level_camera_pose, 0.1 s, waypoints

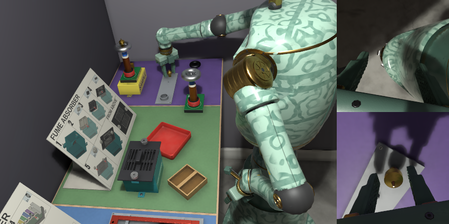R -110 886 1396, 0 100 0, 83 0 55, 42. L 128 1079 741, -22 91 36, 86 1 52, 71. Base. Camera 1750, -8 64 77, 99 13 0
R473722599500600500583500555042 L532770435478591536586501552071 B500500500

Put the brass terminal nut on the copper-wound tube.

R473721599500600500584500555002 L532770435477591536585501552071
